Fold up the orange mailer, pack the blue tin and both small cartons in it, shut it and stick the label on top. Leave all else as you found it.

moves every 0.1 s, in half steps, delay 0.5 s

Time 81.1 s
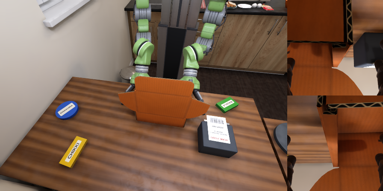C550 R493631348488579440598500480126t519426647i518574647m482574647r482426646e500610457 L546631338486568428598500481126t519574647i518426647m482426647r482574647e591617445

R392488551520508491500 L510478510521500495500t500496501i500506502m500505502r500494502
R401496550520508493500 L517478510525500494500t499500500i500501500m500500499r500499500
R405500549521508495500 L522480511528500495500t500498501i500505501m500505501r500495501
R407502548521508495500 L529482509528500495500t500501500i500498499m500498499r500502499
R407504548521508495500 L535484507527500493500
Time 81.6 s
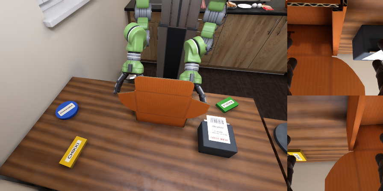C550 R479619358490585449597497476126t519426647i518574647m482574646r482426646e495604455 L547624340487570430598500481122t519569647i518431647m482431647r482569647e590615443

R408508547519510496500 L541484506525500494500t500501499
R407510548519510496500 L543486506525500494500
R410514549519508496500 L545488505525500494500
R410516549521508495500 L548490505524498496500
R410522549521508495500 L547492504522498497500
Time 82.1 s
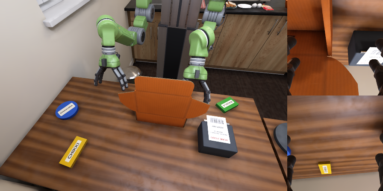C550 R454619370493593465595496469126t519426647i518574647m482574646r482426646e486598453 L552620343490585448598500481118t519568647i518434647m482433647r482566647e586608433

R408526547519508496500 L545494505521500495500
R411532548517508496500 L542496505518500495500
R418534543517508496500e454474491 L539498504515500497500e503484490
R430532539515508497500 L536498502513500498500
R444528532513506498500 L533496501512500496500
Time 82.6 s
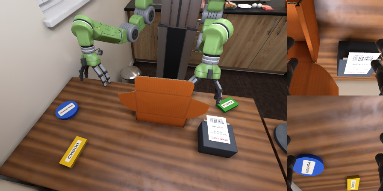C550 R430623383496598482592497462126t519426647i518574647m482574646r482426646e475592450 L564617344494594467598500481120t519568646i518432647m482432647r482568647e586599426

R462522522 L524498503508500497500
R482508510504502502500 L514498502504500499500
hold
hold
hold
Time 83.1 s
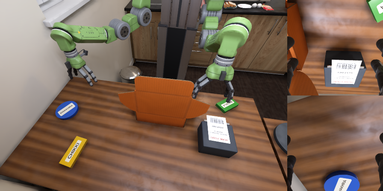C550 R409632394500600497589499455126t519426647i518574647m482574647r482426646e463586448 L574617345496598482598500481120t519568646i518432647m482432647r482568647e588592423

hold
hold
R503498500
L503500500
L503500500
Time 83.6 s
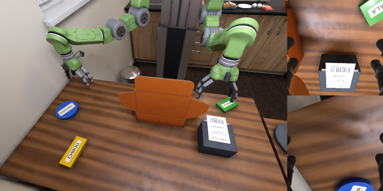C550 R406634396500600500589500454126t519426647i518574647m482574646r482426646e462586447 L576616345497599485598500481120t519568646i518432647m482432647r482568647e588591422

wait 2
B501497503
B506488513
B512474529
B519461544
B524452554
B527448559
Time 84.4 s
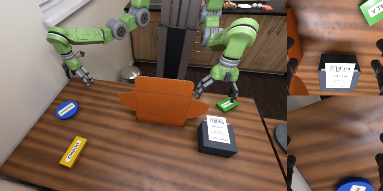C550 R406634396500600500589500454126t519426647i518574647m482574646r482426646e462586447 L576617345497599485598500481120t519568646i518432647m482432647r482568647e588591422

B527448559
B523454552
B518464541
B511478526
hold
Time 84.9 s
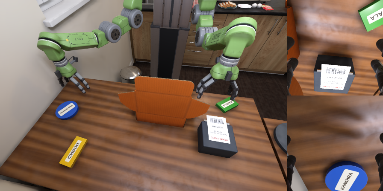C550 R400634375500600500594500467126t519426647i518574647m482574646r482426646e447586430 L576617348499599484600500494120t519568646i518432647m482432647r482568647e575591425

hold
hold
hold
hold
hold
